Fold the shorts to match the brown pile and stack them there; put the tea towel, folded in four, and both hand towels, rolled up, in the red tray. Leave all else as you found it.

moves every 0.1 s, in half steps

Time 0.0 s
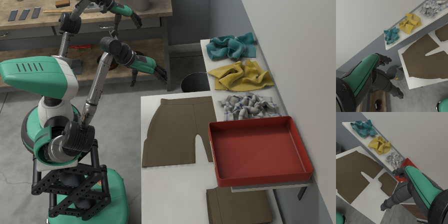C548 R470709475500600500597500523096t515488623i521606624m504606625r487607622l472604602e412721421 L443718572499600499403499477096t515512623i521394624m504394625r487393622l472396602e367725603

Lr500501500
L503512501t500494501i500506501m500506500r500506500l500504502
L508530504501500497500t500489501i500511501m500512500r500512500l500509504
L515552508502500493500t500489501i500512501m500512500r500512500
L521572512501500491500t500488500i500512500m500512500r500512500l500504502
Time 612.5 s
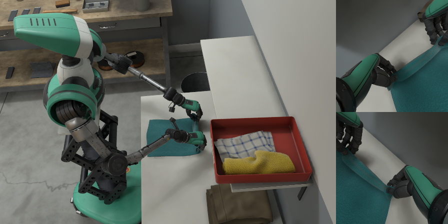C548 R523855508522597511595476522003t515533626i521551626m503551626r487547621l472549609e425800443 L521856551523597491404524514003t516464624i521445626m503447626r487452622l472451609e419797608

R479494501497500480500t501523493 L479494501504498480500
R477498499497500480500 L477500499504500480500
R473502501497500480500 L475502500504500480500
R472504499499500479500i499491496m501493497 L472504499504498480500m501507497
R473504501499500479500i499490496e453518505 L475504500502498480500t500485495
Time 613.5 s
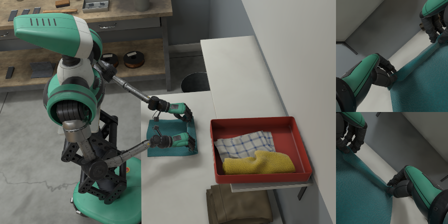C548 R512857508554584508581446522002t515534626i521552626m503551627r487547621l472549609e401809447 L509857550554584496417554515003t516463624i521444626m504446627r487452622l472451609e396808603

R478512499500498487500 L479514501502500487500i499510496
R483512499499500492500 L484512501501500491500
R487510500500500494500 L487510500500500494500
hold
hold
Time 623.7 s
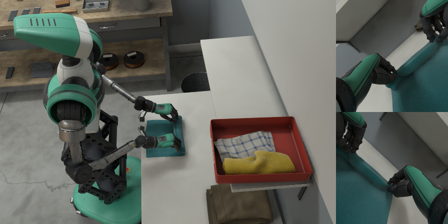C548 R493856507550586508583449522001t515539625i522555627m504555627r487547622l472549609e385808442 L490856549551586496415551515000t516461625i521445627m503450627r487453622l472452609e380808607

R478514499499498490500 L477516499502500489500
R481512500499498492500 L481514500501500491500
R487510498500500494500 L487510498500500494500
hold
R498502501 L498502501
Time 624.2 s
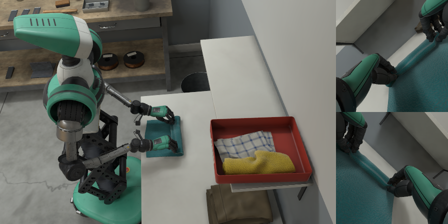C548 R489859506557582508579443523001t515539625i522556627m504555627r487547622l472549609e377808447 L486859549558582497420557516000t516461625i521445627m503450627r487453622l472452609e374809603

hold
hold
R498498501498500507500t502518494i498487495 L499500498501500508500l500499500e512498511
R498498501499502515500t501510496i499493497m500497497r500506500l499506501 L498500494501500515500t500490496i499505498m501501498r500494501l499495501e520496516
R498496501498502520500t500495499i500506499m500509499r499515501l498513501 L498496494498498520500t500505499i500492500m501486501r500488501l498484501
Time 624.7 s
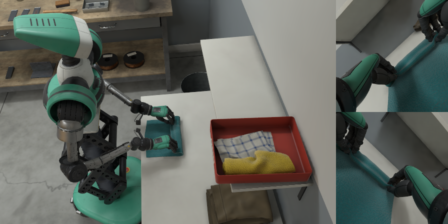C548 R488859506551586507583449522002t515539625i521556627m503556627r487550622l472552610e379808445 L485860548552586497416552515000t516461625i521445627m503448627r487450622l472449610e376808605

R496494501499502523500t500485499i500514499m500512498r500522500l499521501 L497494497498498524500t499516499i500486500m501484499r499479500l499477500
R496492499502500525500t500483500i499515500m501512499r500519500l501520499 L496490499498500524500t499518499i500484499m501485499r500484500l501483499
R497490499502500525500t500486500i499512499m501510499r501510499l502512499 L498488501498500524500t499514500i500489499m501489498r501492499
R502486499503500527500t500494500i500504499m500505500r500504500 L500486500496500527500t500505500i500496499r501494499l502496499
R506482498501500529500r500501500 L504482501495500529500l501497500
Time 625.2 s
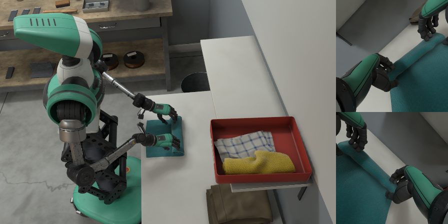C548 R487856506530595508592469522034t515522624i521571625m504571625r487571622l473573609e389806437 L484857548531595495406531513034t515478624i521429626m504429625r488431621l472428609e383806611

R508478499500500532500r500501500 L511478501496502531500m500499500
R513476500499500534500 L515476499498502532500
R520476502499500534500t500501500 L518476498499502534500
R526478502499498534500e571490505 L523478499499502534500
R535484503499498534500 L534482499499502534500
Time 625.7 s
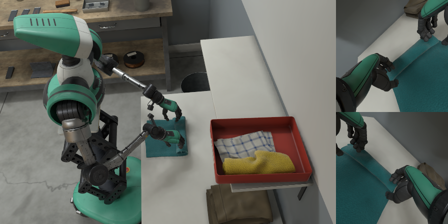C548 R490851507500600507597499523033t515523624i521571625m504571625r487571622l473573609e405803435 L488852549501600493401502514034t515478624i521429625m504429625r488428621l473426609e398803613

R541490503498498532500 L540488499499504534500
R543496502497498528500 L542496500500504530500
R541500503498498524500 L540502499500502525500
R528504503499500517500 L527504499501500516500
R515504501499500511500 L515504499501500510500
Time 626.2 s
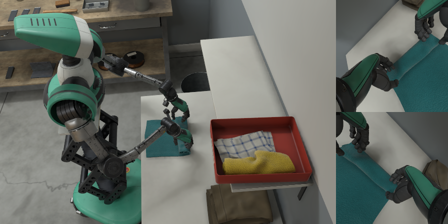C548 R499851508477597505595521525033t515523624i521571625m504571625r487571622l473573609e421802443 L496852549478597494404479516034t515478624i521429625m504429625r488428621l473426609e414800607

hold
hold
L500498500500500500500
hold
hold
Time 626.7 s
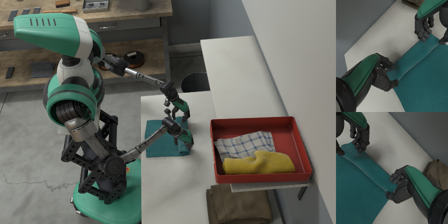C548 R499851508476597504594522525033t515523624i521571625m504571625r487571622l473573609e422801444 L497852549476597494404478516034t515478624i521429625m504429625r488428621l473426609e416800606

R506500500498500501500 L506500500
R511500501499500503500 L511500502501500502500
R517500501 L518500502
R522500501499500503500 L523500501501502504500
R522500501499500504500 L523500499
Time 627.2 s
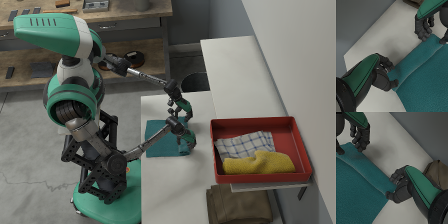C548 R503851508474597503594524525033t515523624i521571625m504571625r487571622l473573609e426801446 L501852549474596495405475517034t515478624i521429625m504429625r488428621l473426609e419799604

R520500502499500504500 L521502499501500504500
R520506502 L522506501499500504500
R519512500499500503500 L521510499499500504500
R516518499499498504500 L517516501501500504500
R513518500499498504500 L511520501501500504500
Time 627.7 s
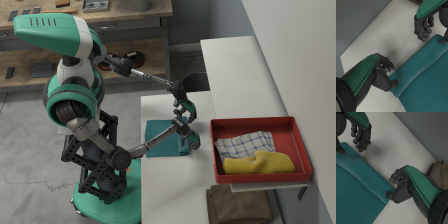C548 R508854508471596502593528525033t515523624i521571625m504571625r487571622l473573609e430799450 L506854549471595495406472517034t515478624i521429625m504429625r488428621l473426609e424797599

R506520500 L506520500
R503520501 L502520499
R498522501 L498522501
R498522501 L498524501
R500520500 L500520500
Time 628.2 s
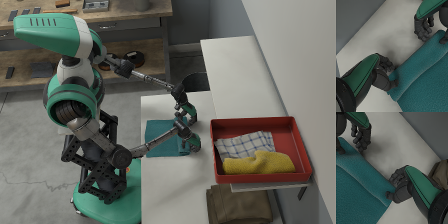C548 R508860508470595502592529525033t515523624i521571625m504571625r487571622l473573609e431799453 L506861549470595495406471517034t515478624i521429625m504429625r488428621l473426609e425798597

R500516500 L500514500
L500508500
hold
hold
hold
R497502499499500503500t500502500i500498500m500498500r500497500l500498500 L498500501501500502500t500497500i500503500m500503500r500502500l500502500
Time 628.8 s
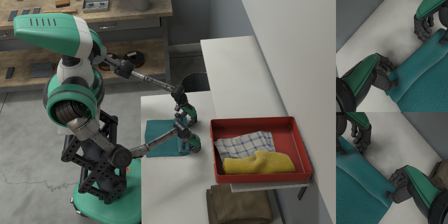C548 R508862508470595502592529525033t515523624i521571625m504570625r487571622l473573609e431800453 L506862549470595495406471517034t515478624i521429625m504429625r488428621l473426609e425798597

R495502497497500505500t500504500i500496500m500495500r500495500l500496500 L496500501502502506500t500494500i500505500m500505500r500504500l500504500
R493500498498500507500t500504500r500495500l500496500 L494498500500502506500i500505500m500505500l500504500
Rt500504500i500496500m500496500r500495500l500495500 L494498500499500504500t500495500i500505500m500505500r500504500l500505500
R496498499501500497500t500503500i500496500m500495500r500495500l500495500 L492498503499500498500t500495500i500505500m500505500r500504500l500505500
R493496498501500491500t500503500i500496500m500495500r500495500l500495500 L492496503499498492500t500495500i500505500m500505500r500504500l500505500e486504520
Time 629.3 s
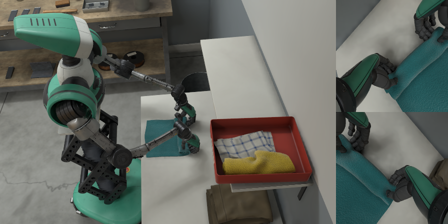C548 R507862508468595502592531525021t515528624i521565625m504563625r487564622l472566609e431800453 L505862550468595495406469517019t515471625i521437626m504437625r488435621l473433609e425798597

R489494498503502484500t500504500i500496500m500495500r500495500l500494500 L492494503499498484500i500506500m500505500r500504500l500505500
R489494498506502479500t500504500i500496500m500495500r500494500l500494500 L490494501497498478500t500495500i500506500m500505500r500504500l500506500
R489496498507502477500t500504500i500496500m500495500r500494500l500494500 L491496503496498476500t500494500i500506500m500505500r500504500l500506500
R491496499506502475500t500504500i500495500m500495500r500494500l500494500 L491496503495498474500i500507500m500506500r500504500l500506500
R493496498506502475500t500505500i500495500m500494500r500494500l500494500 L492496503495496474500t499493499i500508499m500506499r500504500l500506500
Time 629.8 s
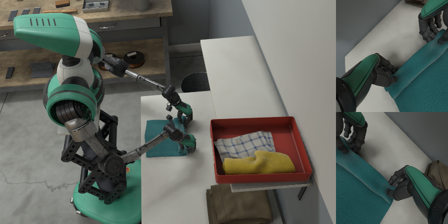C548 R505860508488599507596510524012t515531625i521560626m504557626r487555622l472557610e421803446 L503861550489599492402490516009t516467625i522443627m504442626r488441621l472442610e416801604

R495496497505502477500t500506500i500495500m500494500r500494500l500494500 L495496504497496478500t499492499i500509499m500507499r500504500l500506500
R497498497502502482500t500507499i500494499m500493499r500494500l500494500 L497498503497498484500t499492499i499509498m500507499r500504500l500506500
R497500499502502489500t500503499i500493499m500492498r500494499l501495500 L499500503498500488500t499497499i499508498m500506499r500504500l500506500
Ri500493499m501491498 Li499504499m500507499r500504500
Ri500493499m501497498 Lt499490497i499506498m500503498r500506500
